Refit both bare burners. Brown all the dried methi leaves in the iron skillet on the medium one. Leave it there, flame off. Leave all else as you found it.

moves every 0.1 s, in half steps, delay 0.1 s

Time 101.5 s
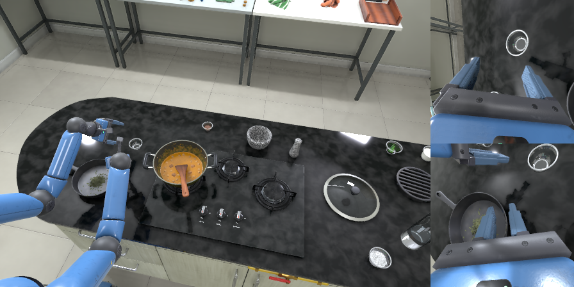C550 R391756440460573556591522536028e415728329 L387749476543574551467566433084e340735375

L461492476534550549500
L461494476532550551500
L463496474529550550500
L464500472529552550500
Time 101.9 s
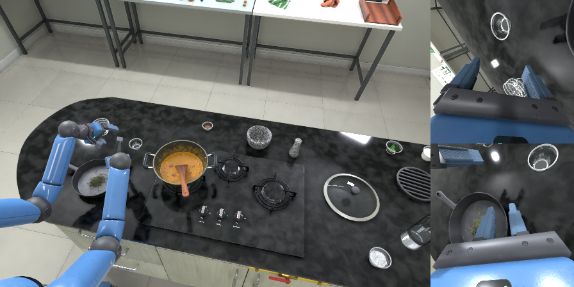C550 R391756440460573556591522536028e415728329 L378747470535575556420555476084e337740368

L464502469528552551500
L465502466525550551500
L465502466525550553500
L466504465523552555500
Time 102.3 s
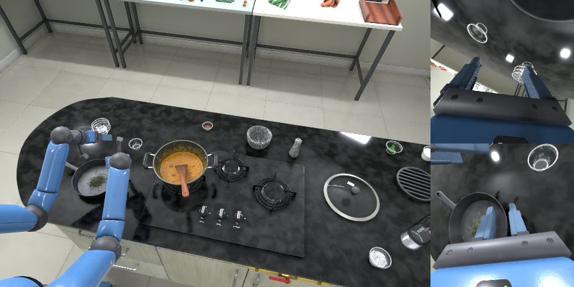C550 R391756440460573556591522536028e415728329 L371747464529575559404526514084e335742362

L468506464520552554500
L467508462520550554500
L467508462518550555500
L467508459517552556500
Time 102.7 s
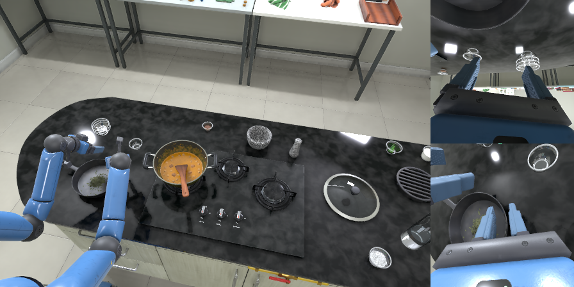C550 R391756440460573556591522536028e415728329 L363749456521576562416482551084e333746354

L467508459514552556500
L469508458514550556500
L469508458512550557500
L471510457511552558500
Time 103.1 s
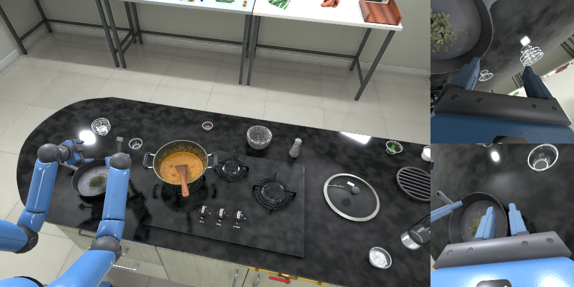C550 R391756440460573556591522536028e415728329 L355751446512576564462444574084e329749342

L471510457510552556500
L472508456508550558500
L471508454506550559500
L473510453505550560500
